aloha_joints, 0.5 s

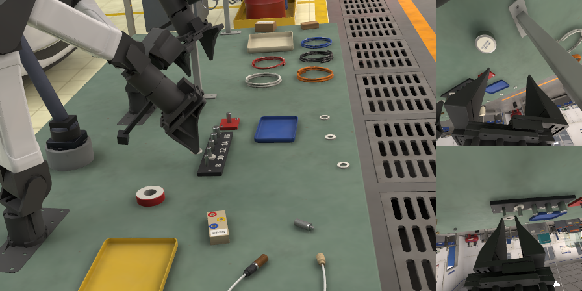R joints 57 1 126 20 114 31, 295 -26 53, 61 21 -76, -32 95 0, 23. L joints 5 -41 134 64 94 -34, 221 322 116, 40 4 -91, 56 78 28, 75. Camera 644 -1098 563, -24 88 -42, 97 22 -9
[0.092, -0.713, 2.333, 1.111, 1.644, -0.594, 1.00, 0.995, 0.011, 2.193, 0.346, 1.982, 0.537, 0.30]

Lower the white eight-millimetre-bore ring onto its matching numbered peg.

[0.091, -0.713, 2.333, 1.111, 1.644, -0.594, 1.00, 0.872, -0.013, 2.224, 0.241, 1.776, 0.247, 0.17]
